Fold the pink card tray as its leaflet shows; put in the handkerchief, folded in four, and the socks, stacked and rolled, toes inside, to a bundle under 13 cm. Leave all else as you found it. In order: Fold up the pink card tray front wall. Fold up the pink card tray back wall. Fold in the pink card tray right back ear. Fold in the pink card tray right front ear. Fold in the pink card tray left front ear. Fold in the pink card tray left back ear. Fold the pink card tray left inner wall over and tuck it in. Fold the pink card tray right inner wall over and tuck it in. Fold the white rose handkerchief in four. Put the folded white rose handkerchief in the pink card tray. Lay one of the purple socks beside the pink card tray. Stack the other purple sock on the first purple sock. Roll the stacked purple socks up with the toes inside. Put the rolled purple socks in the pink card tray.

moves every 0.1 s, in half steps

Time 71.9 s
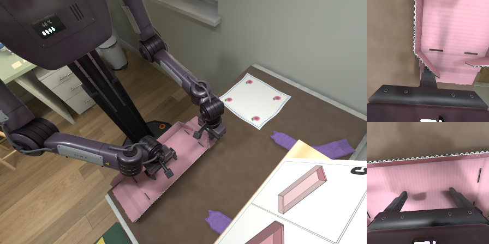C557 R454680306500600500427500431110e376596308 L505677339500600500431500573000e451603409

L446500496
L446500486
L451500476
L457500467e492498486
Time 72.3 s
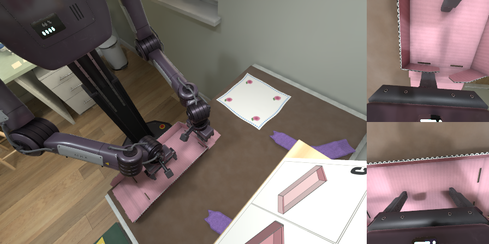C557 R454680306500600500427500431110e376596308 L493677336500600500431500573000e447604411

L467500459
L475500455
L483500457
L491500462
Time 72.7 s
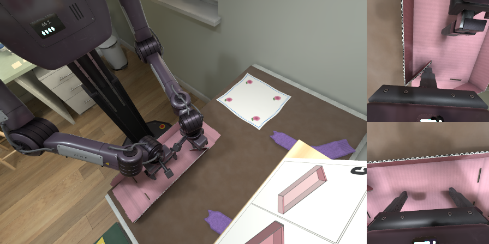C557 R454680306500600500427500431110e376596308 L487677327500600500431500573000e448603406

L499498468
L501498476
L500498488
L500498500
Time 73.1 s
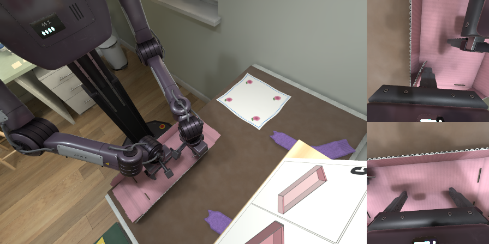C557 R454680306500600500427500431110e376596308 L487677321500600500431500573000e450602401

L499496520
L501492540
L508480550
L518470551
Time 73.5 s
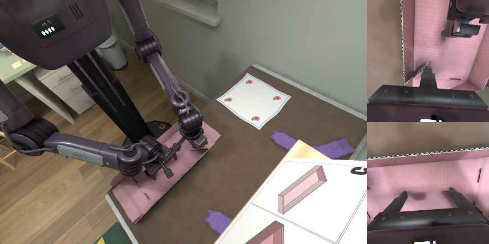C557 R454680306500600500427500431110e376596308 L488674328500600500432500573000e447603408

L527464545
L527460537
L519460523
L512468510
